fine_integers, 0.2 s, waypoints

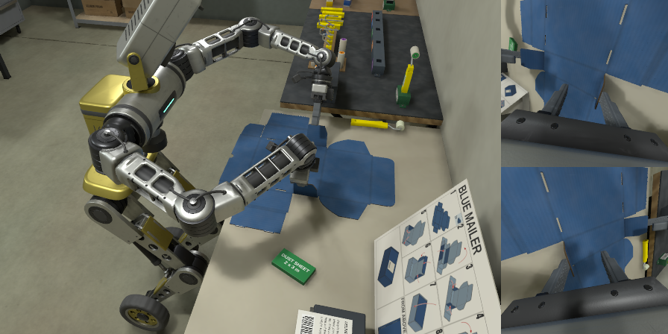R 513 -21 879, 2 55 -84, 1 84 55, 60. L 516 240 878, 0 -54 -84, 1 84 -54, 60. Base. Camera 579 -882 1658, -19 72 -66, 97 24 -1
51317,-2058,87878,178,29987,8912,5987,51624,24044,87823,127,30071,-8856,5965,0,0,0

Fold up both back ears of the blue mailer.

51322,1073,87782,142,29625,10329,6010,51568,20850,87682,234,29706,-10347,5999,2,1,0
